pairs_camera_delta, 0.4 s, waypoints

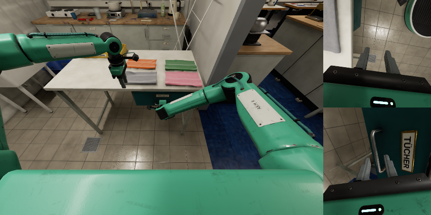R 7 -17 835, 0 -22 98, 0 -98 -22, 32. L -211 -137 612, 0 62 79, -1 79 -62, 36. Base. Head 0 52. Camera 1384, 0 -62 -79

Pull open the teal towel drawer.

R: position x=+0 y=-6 z=+32 | L: position x=+0 y=+0 z=+0 rotation rx=-0.1 ry=+0.0 rz=+0.0 | base forward=+0 left=+0 turn_left=+0.0 | head pan=+0.1 tilt=+0.0
